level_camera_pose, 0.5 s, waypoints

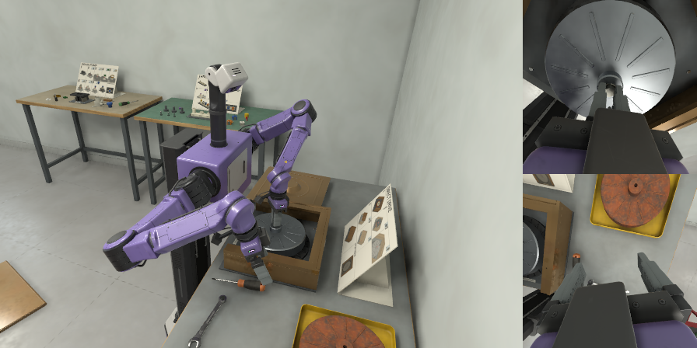R 29 667 701, 37 93 4, 10 0 -99, 94. L 88 828 1132, 0 100 0, 32 0 -95, 16. Base. Camera 941, 2 47 88, 100 -3 0
R507667425537593504510500401094 L522707533500600500532500405016 B500500500

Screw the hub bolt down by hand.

L522707533500600500463500407000
